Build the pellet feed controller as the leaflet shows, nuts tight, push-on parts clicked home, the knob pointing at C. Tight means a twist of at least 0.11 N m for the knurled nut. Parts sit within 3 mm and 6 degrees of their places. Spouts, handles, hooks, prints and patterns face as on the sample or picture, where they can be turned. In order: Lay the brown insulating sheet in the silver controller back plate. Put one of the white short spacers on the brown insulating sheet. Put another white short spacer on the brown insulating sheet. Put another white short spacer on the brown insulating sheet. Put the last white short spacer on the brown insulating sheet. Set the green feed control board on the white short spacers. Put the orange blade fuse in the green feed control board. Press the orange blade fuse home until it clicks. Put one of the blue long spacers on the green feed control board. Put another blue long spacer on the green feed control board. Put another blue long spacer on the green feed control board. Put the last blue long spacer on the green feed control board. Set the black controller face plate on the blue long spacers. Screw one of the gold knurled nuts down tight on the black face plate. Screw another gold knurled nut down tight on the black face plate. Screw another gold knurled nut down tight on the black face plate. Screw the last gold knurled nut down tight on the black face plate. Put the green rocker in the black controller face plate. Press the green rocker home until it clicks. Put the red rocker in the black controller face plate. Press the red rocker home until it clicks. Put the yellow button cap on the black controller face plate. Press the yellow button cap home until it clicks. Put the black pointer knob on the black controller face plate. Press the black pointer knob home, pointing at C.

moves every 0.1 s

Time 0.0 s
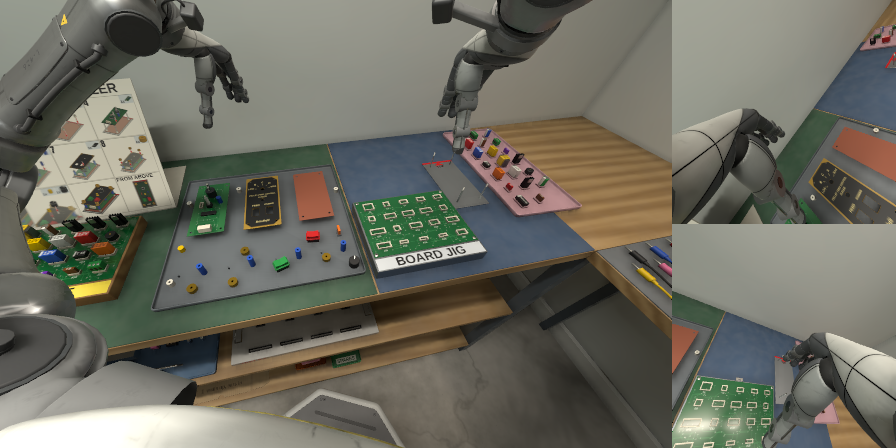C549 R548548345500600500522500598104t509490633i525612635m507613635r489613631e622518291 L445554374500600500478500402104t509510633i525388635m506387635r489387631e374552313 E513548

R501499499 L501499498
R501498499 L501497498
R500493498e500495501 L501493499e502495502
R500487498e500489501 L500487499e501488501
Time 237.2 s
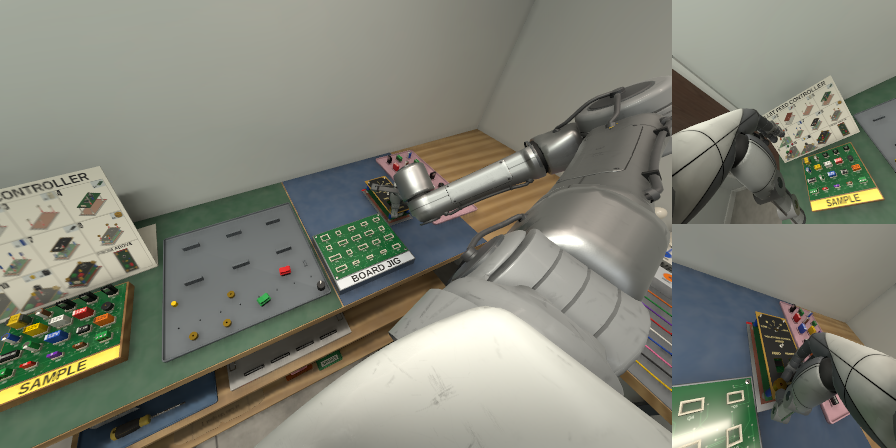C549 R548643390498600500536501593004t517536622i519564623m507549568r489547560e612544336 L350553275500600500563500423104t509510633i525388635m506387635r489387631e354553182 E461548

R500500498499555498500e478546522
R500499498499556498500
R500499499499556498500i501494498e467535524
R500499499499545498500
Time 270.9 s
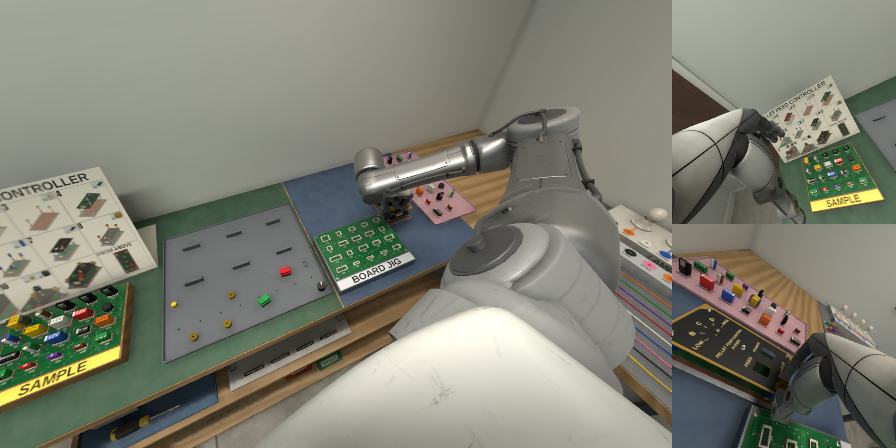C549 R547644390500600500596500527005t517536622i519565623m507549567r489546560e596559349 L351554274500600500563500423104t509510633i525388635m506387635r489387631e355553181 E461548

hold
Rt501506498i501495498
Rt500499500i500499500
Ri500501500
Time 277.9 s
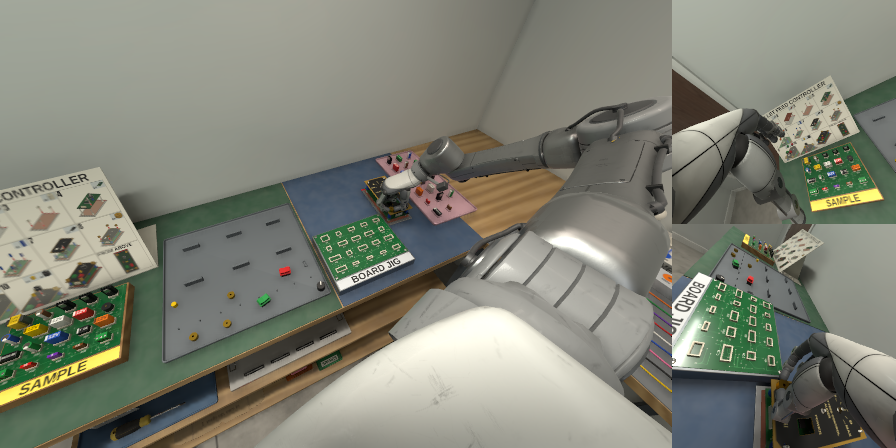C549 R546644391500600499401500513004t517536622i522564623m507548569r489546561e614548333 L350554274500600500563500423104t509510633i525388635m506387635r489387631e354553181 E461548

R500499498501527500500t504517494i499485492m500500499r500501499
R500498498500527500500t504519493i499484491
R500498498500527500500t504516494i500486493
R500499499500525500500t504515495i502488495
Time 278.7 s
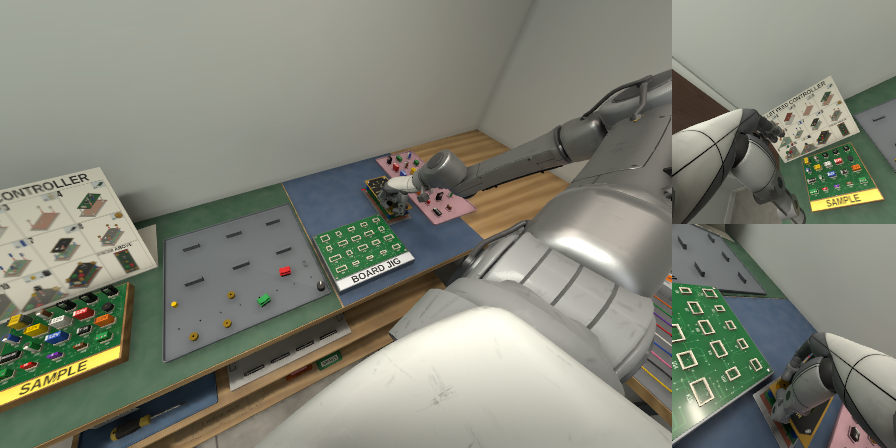C549 R546644392500600500423500563004t517536622i519565623m507548568r489547560e615538332 L350554275500600500563500423104t509510633i525388635m506387635r489387631e354553181 E461548

R501499498500502500500t505519493
R500499498500510500500t504519493
R500498498500520500500
R501498498500526500500
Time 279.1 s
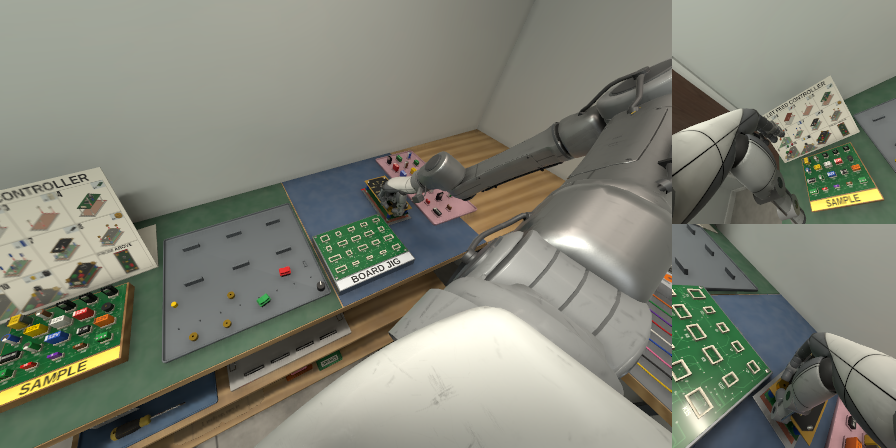C549 R546644391499600500433500574004t517536622i519565623m507548568r489547560e612534333 L350554274500600500563500423104t509510633i525388635m506387635r489387631e354553181 E461548

R502498498500528500500e497497502
R503499497500529499500
R503500497500530499500
R501499497501530499500
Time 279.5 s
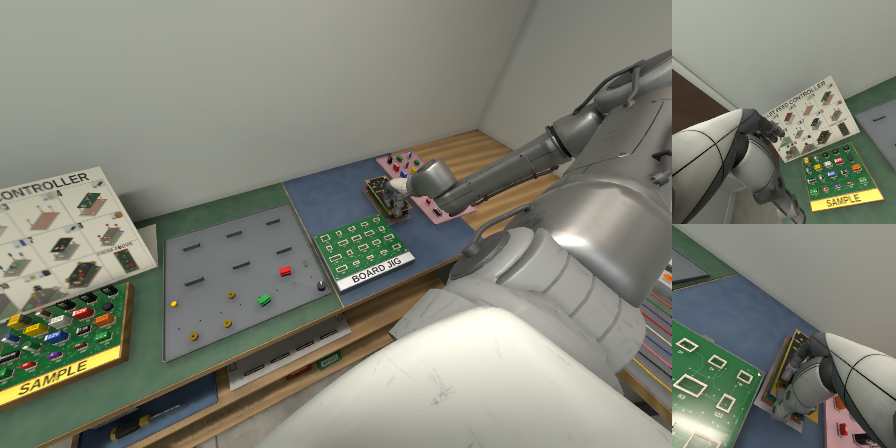C549 R547644391499600499470500595004t517537622i518565623m507548568r489547560e612534334 L351554274500600500563500423104t509510633i525388635m506387635r489387631e354553181 E461548

R501499498501529499500
R500499498500529499500
R500499499500529499500
R500500499500521499500
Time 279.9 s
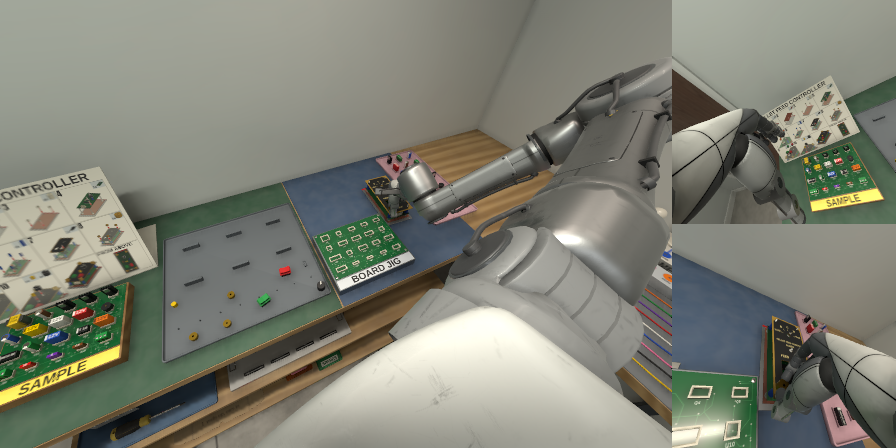C549 R547644391500600500512500599004t517537622i518565623m507548568r489547560e610540338 L350554274500600500563500423104t509510633i525388635m506387635r489387631e354553181 E461548

R500499499
hold
hold
R500499499500513500500
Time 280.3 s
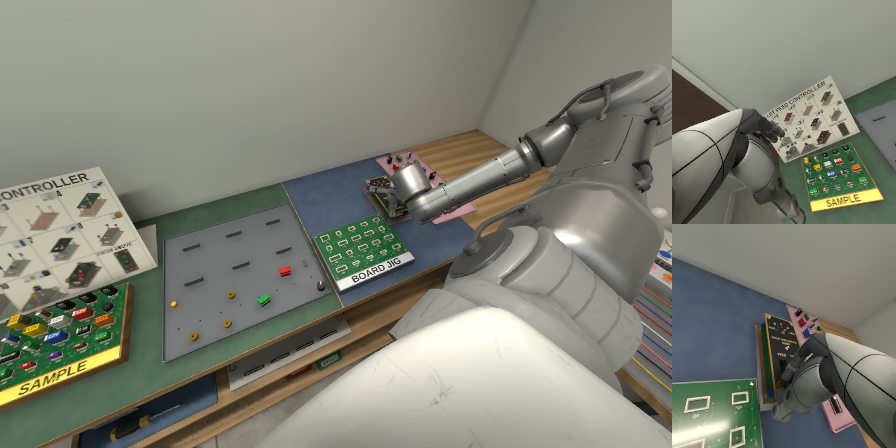C549 R547644391500600500520500598004t517537622i518565623m507548568r489547560e609541339 L351554274500600500563500423104t509510633i525388635m506387635r489387631e354553181 E461548

R500499499500525500500
R500499498500529500500
R500499499500530500500e486517514
R500499499500530500500
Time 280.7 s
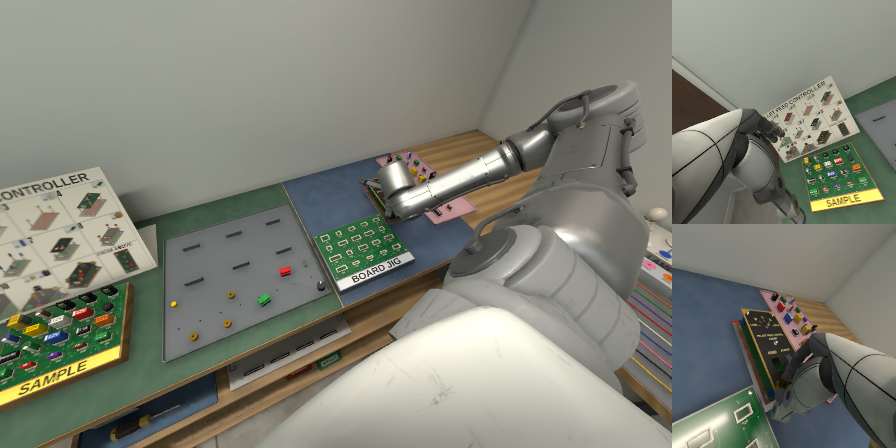C549 R547644391499600500556501583004t517536622i518565623m507548568r489547560e605548343 L350554274500600500563500423104t509510633i525388635m506387635r489387631e354553181 E461548

R500499499500530499500
R500500499500530499500
R500499499500530499500
R501499499500529499500
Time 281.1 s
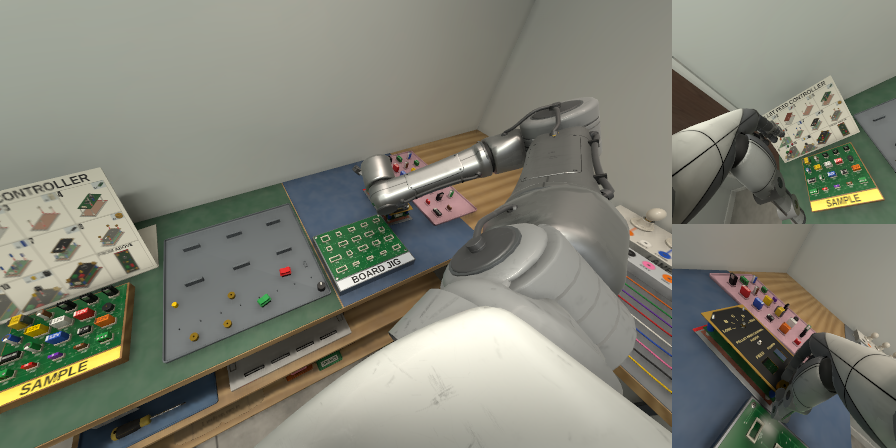C549 R547644391499600500586500551004t517537622i518565623m507548568r489547560e599555347 L351555274500600500563500423104t509510633i525388635m506387635r489387631e355553181 E461548

R501499498500527499500
R501500498500517499500
R501500498500506500500t504517493i503485492
Rt504518492i503483491
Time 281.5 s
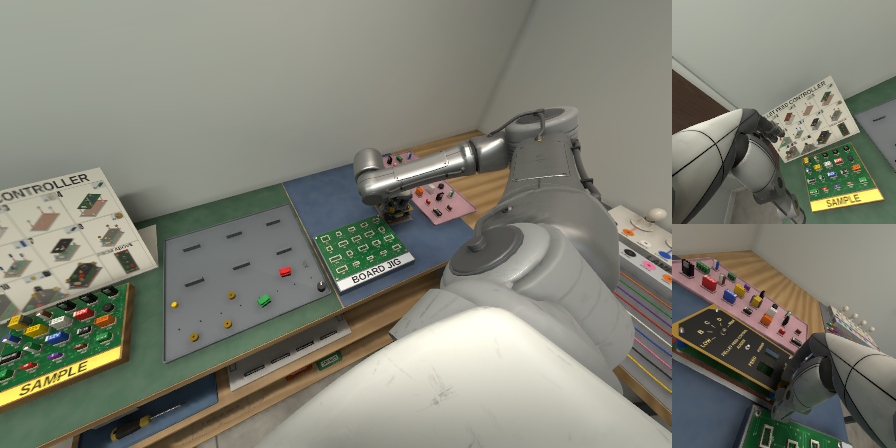C549 R547644391500600500596500528004t517537622i519565623m507548568r489547560e596559349 L351555274500600500563500423104t509510633i525388635m506387635r489387631e355553181 E461548

hold
hold
R500499499t503518493i503484492
Rt502509498i502492497
Rt500499500i500499500
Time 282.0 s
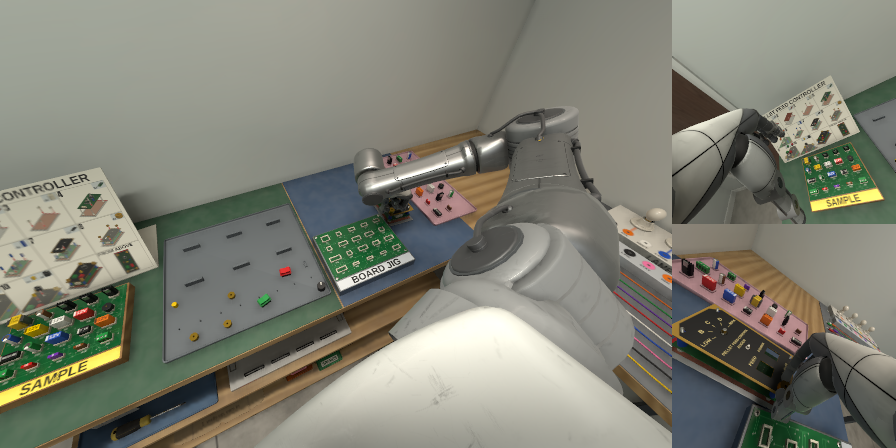C549 R547644391500600500596500528004t517536622i519565623m507548568r489547560e595559350 L351554274500600500563500423104t509510633i525388635m506387635r489387631e355553181 E461548

Ri500501500
hold
Rt500499500i500501500
Rt500499500i500502500
Rt499495500i499506500m500500501r500499501
Rm500499506r500498505
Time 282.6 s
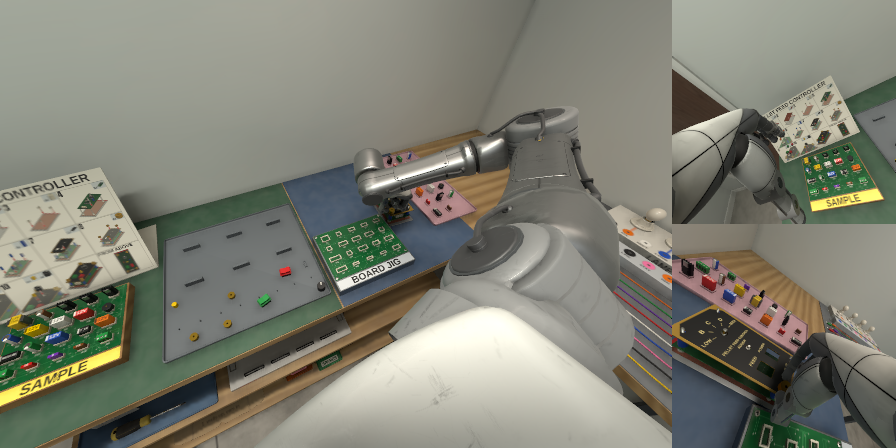C549 R547644391500600500596500528011t517532622i518570624m507548568r489546560e595559350 L351554274500600500563500423104t509510633i525388635m506387635r489387631e355553181 E461548

Rr500499506
Ri500501500m500500506r500499506
R501499499500487500500m500500507r500499506e503492499
R502499498500466500500r500499505
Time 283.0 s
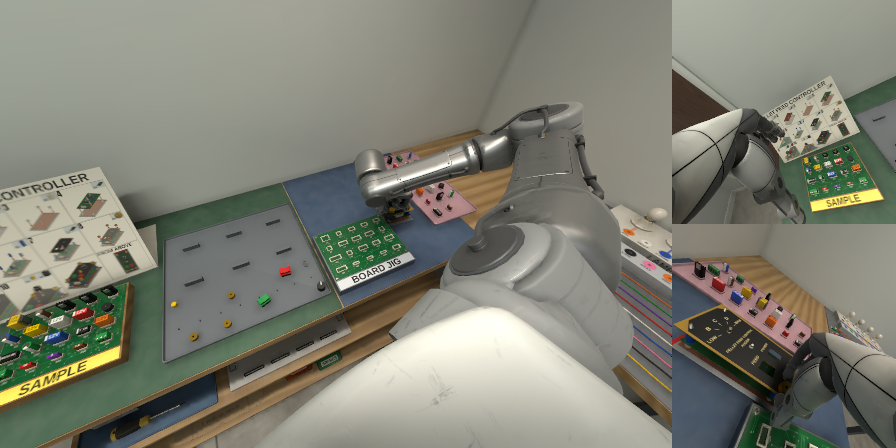C549 R547644391500600500591500541014t516529622i518572624m507547577r489544568e596556349 L351554274500600500563500423104t509510633i525388635m506387635r489387631e355553181 E461548

R502499498500452500500m500499505r500499504
R502499498500448500500
R502499498500461501500
R501499498501481501500
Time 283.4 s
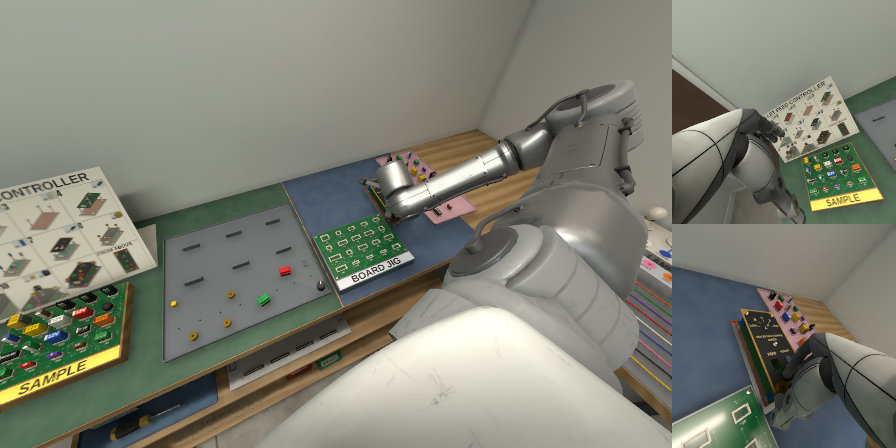C549 R547644391501600500550500586014t516529622i518572624m507546580r489543571e605547343 L350553274500600500563500423104t509510633i525388635m506387635r489387631e354553182 E461548

hold
hold
hold
hold
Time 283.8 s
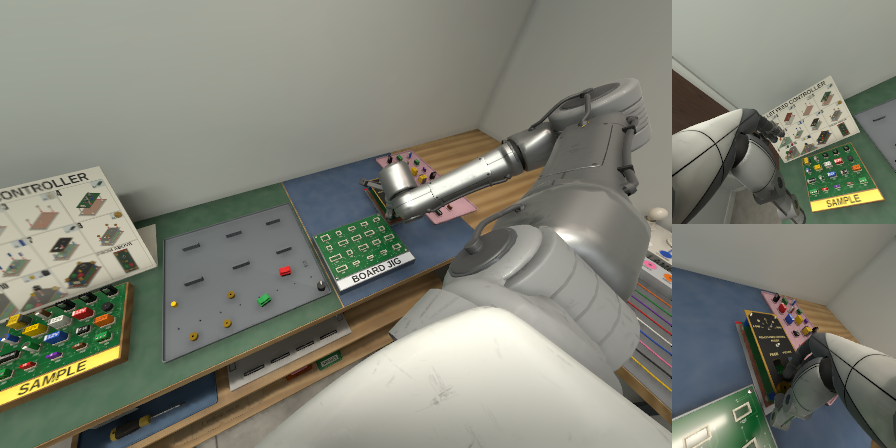C549 R547644391500600501549500587014t516529622i518572624m507546580r489543571e606546342 L351554274500600500563500423104t509510633i525388635m506387635r489387631e355553181 E461548

hold
R502498498
hold
hold
Rt500501500
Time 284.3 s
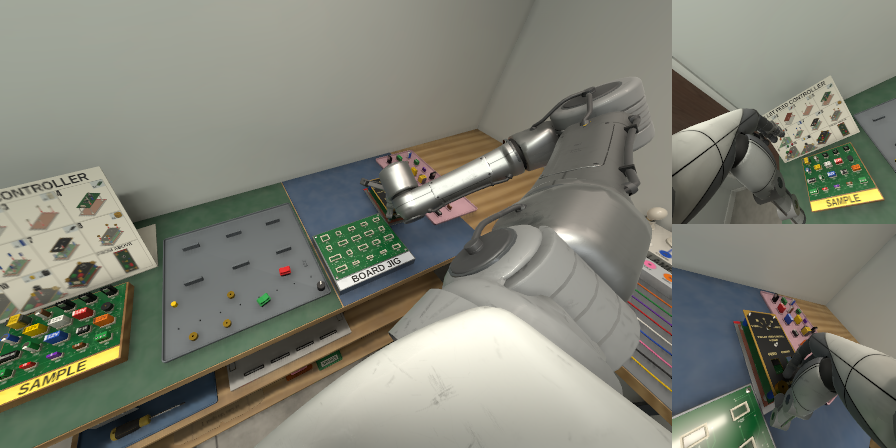C549 R547643391500600501549500587014t516529622i518572624m507546580r489543571e606546342 L350554274500600500563500423104t509510633i525388635m506387635r489387631e354553181 E461548

Rt500504500i500496500
Rt501505500i500495500
Rt501505500
Rt500500499i501495500
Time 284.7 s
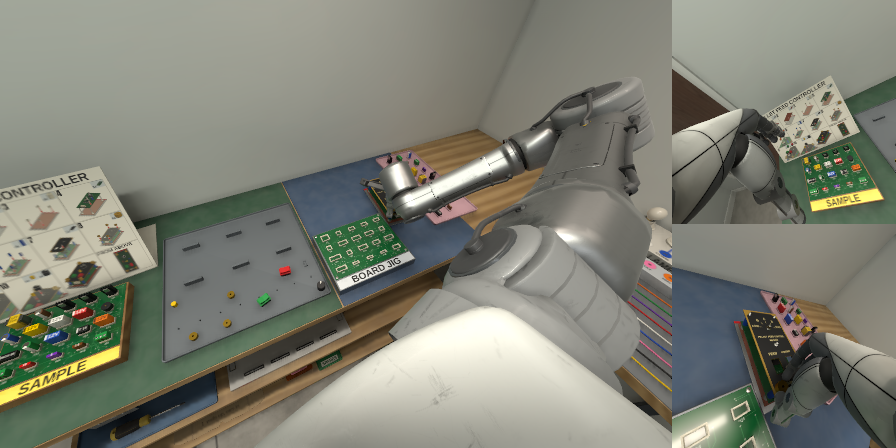C549 R547643390500600501549500587008t517533623i518568624m507546580r489543571e606546342 L351554274500600500563500423104t509510633i525388635m506387635r489387631e354553181 E461548

Ri501495500
Rt500499500i501495500
Ri500495500
Rt501508498i501493496m499501499
Rt502521492i503483489m500500497r500500497
Rt504531486i506474481m500500496
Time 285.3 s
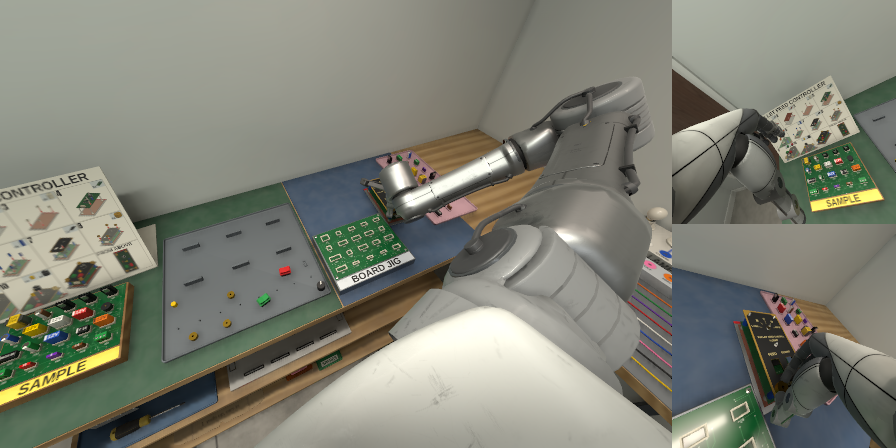C549 R547644391500600500549500587005t517533622i519563623m507547579r489543571e606546342 L350554274500600500563500423104t509510633i525388635m506387635r489387631e354553181 E461548

R500499499t503532485i506473481r500500497
Rt503531486i506473482m500500497r500500497
Rt503531486m500500497r500500497
Rt503531486m500500497r500500497
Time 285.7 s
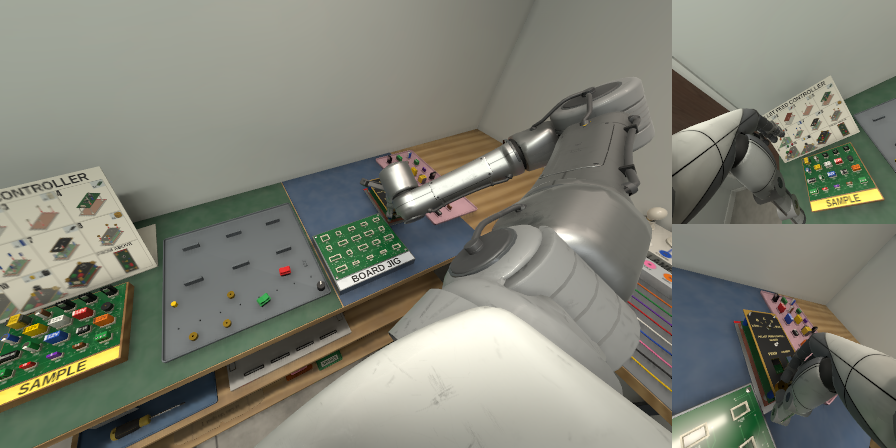C549 R547644391500600500549500587004t517534621i519562623m507547575r489543566e606546342 L350554274500600500563500423104t509510633i525388635m506387635r489387631e354553181 E461548

R500499499500508500500t503531485i506472481m500500497r500501497
R499500499500520500500t503531485m500500497r500501497
R499500499500528500500t503531485m500500497r500501497
R498500499500531500500t503531485m500500497
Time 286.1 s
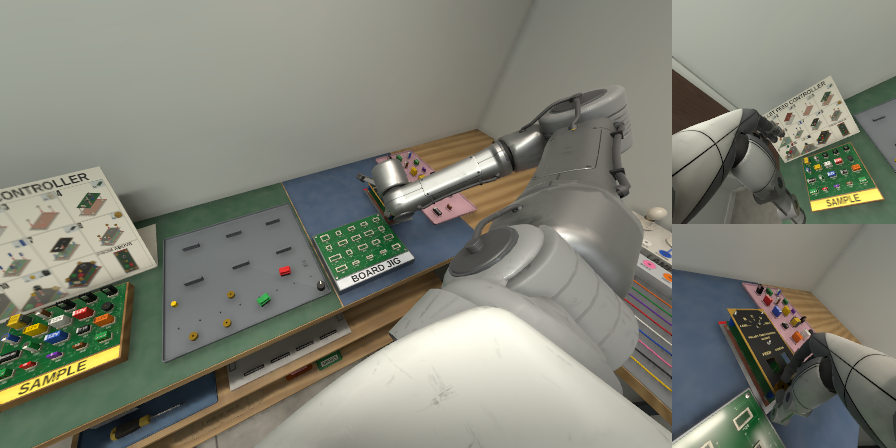C549 R547644391500600500568500573004t517534622i519562623m507547571r489544563e603550344 L350554275500600500563500423104t509510633i525388635m506387635r489387631e354553182 E461548

R498500499500531500500t504531485m500501497r500501498e480516515
R499500500500531500500t504531485
R499500500500523499500t504531485r500501499
R500500499500511499500t504532485m500501499r500501499
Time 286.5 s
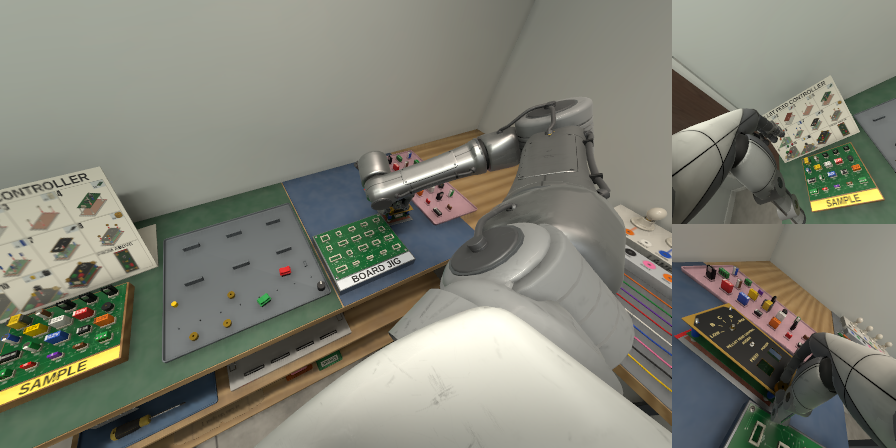C549 R547644390500600500592500540004t517534622i520562623m507548568r489545561e598555349 L350554275500600500563500423104t509510633i525388635m506387635r489387631e355553181 E461548

Rt504531485
Rt504531485
Rt504531485
Rt504532485i506473482
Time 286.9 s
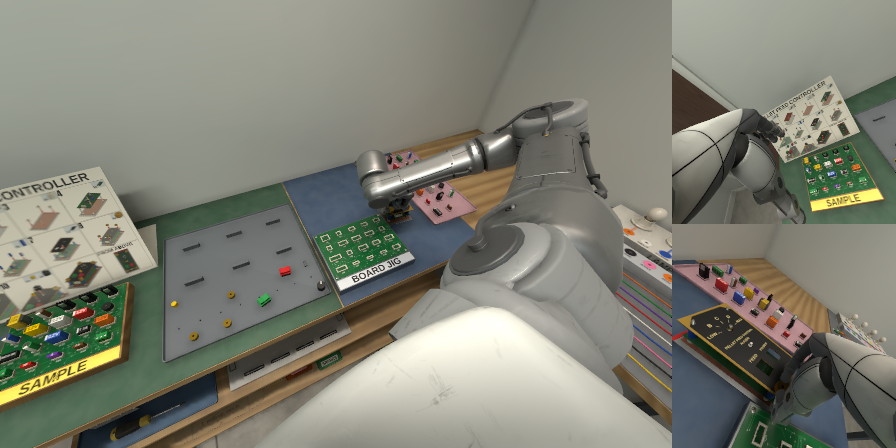C549 R547644390500600500593500538005t517534622i520562623m507549568r489546560e597556349 L351554274500600500563500423104t509510633i525388635m506387635r489387631e354553181 E461548

Rt504531485
R501500499500501500500t503523490i504480488
Rt500507498i501494497
Rt500499500i501500500
Ri501501500
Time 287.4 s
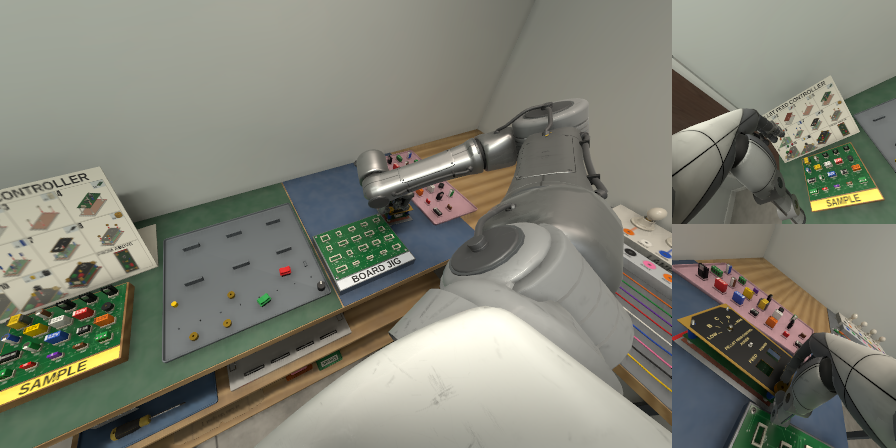C549 R547644390500600500593500537007t517532622i519563623m507549568r489546560e597555349 L351554274500600500563500423104t509510633i525388635m506387635r489387631e355553181 E461548

Ri500501500
Rt500500499i500501500
Rt499497500i499503500
Rt499495500i498508500m500499504r500499504
Rt499494500i498509500m500498507r500499506
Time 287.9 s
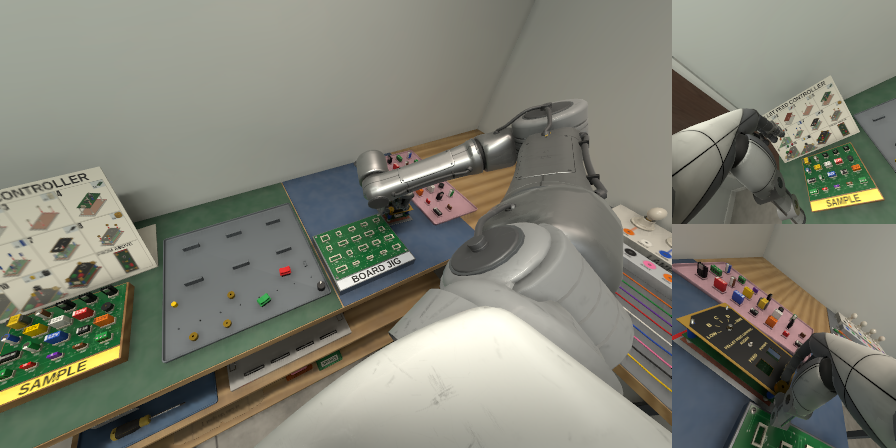C549 R547644390500600500593500537012t516529622i519567623m507548568r489546561e597556349 L351554274500600500563500423104t509510633i525388635m506387635r489387631e354553181 E461548

Rt500498500i499506500m500498508r500499506
R500498499t500501500m500499508r500499506
R499493499i500500501m500500506r500499505
R497487498500499500500t500502501r500499504
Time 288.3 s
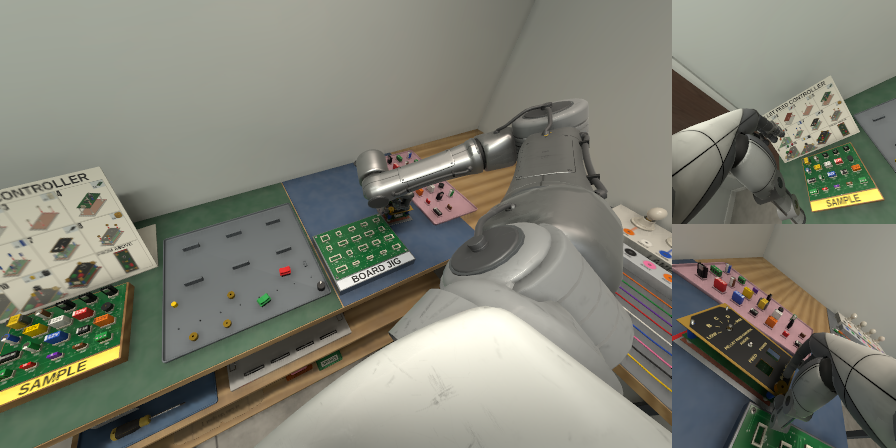C549 R547643390500600500593500537015t516528622i518573623m507546578r489544569e597555349 L351554274500600500563500423104t509510633i525388635m506387635r489387631e354553181 E461548

R490483497500495500500
R480483495500491500500t500501500r500499501
R465487492500486500500
R454494489500482500500
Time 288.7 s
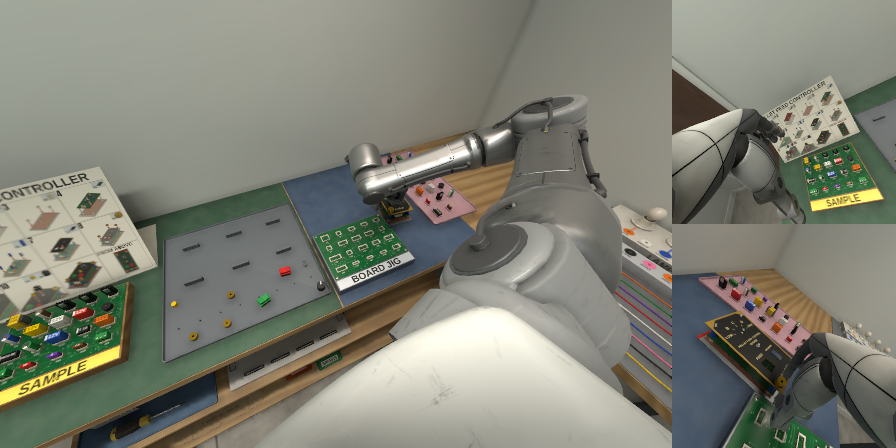C549 R538637388500600500587500549014t516529622i518573624m507547580r489543571e594555351 L351554274500600500563500423104t509510633i525388635m506387635r489387631e354553181 E461548

R449498488500479500500
R449499487500478500500
R449499487500478500500e471517513
R450499485500478501500e470515512
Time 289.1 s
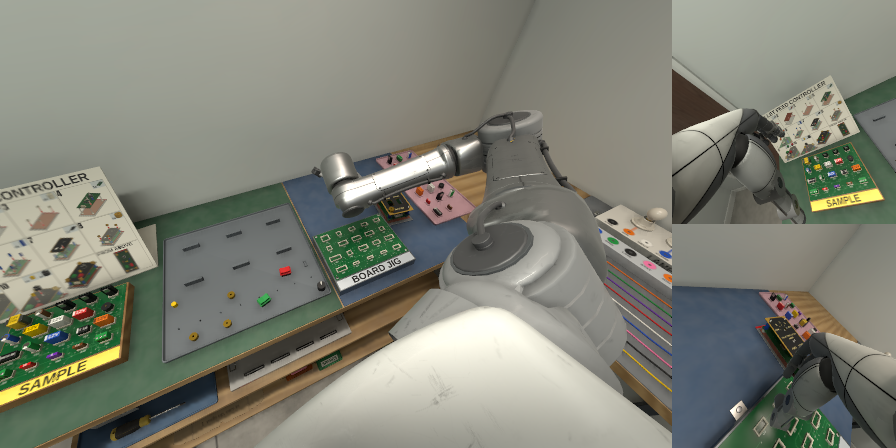C549 R516636383501600500568500574014t516529622i518573624m507547580r489543571e584563356 L351554274500600500563500423104t509510633i525388635m506387635r489387631e355553181 E461548

R451500483500478501500e471516510
R452500481500478501500e471515509
R453499480500478501500e471512508
R454499480500477501500e471511507
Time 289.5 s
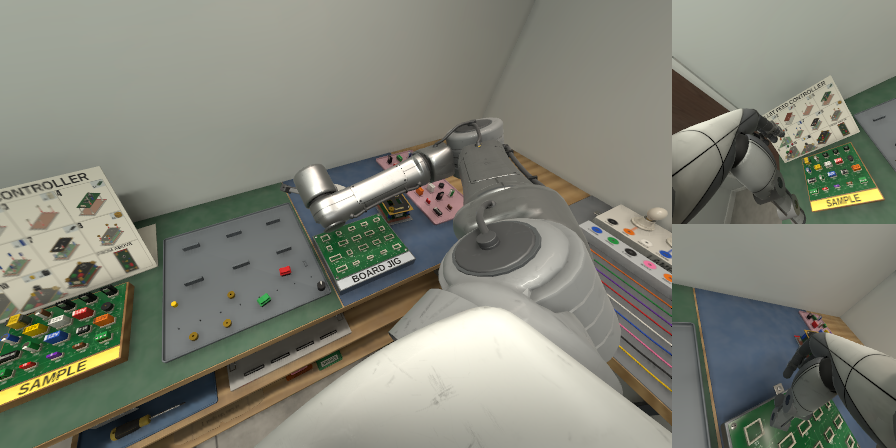C549 R495636376500600500540500592014t516529622i518573624m507547580r489543571e572569360 L351554274500600500563500423104t509510633i525388635m506387635r489387631e355553181 E461548

R455500479500477500500e471511506
R456500478500477501500e472509505
R458499478500478501500e472508504
R460499476499478501500e474505504
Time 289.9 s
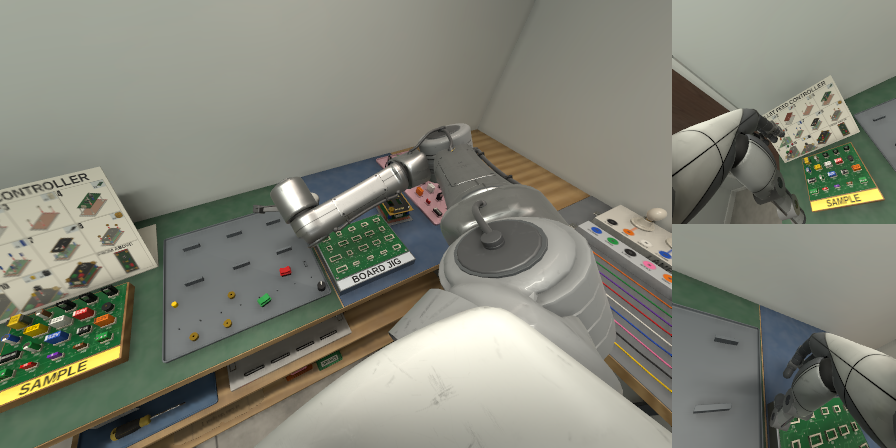C549 R476636367501600500507500600014t516529622i518573624m507547580r489543571e559573362 L351554274500600500563500423104t509510633i525388635m506387635r489387631e355553181 E461548

R462499474499478501500
R463499473500477501500
R464500472500477501500
R465500471500477501500e475502501
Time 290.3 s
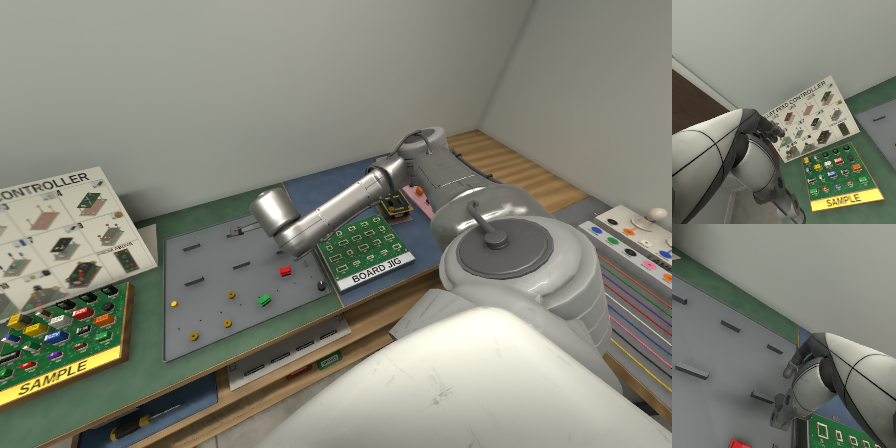C549 R459636356500600500473500596014t516529622i518573624m507547580r489543571e548576363 L351554274500600500563500423104t509510633i525388635m506387635r489387631e355553181 E461548

R467499470499477501500e475499501
R468499468499478500500e476500501
R470499467499478500500e476502499
R472499466500478501500e476502498
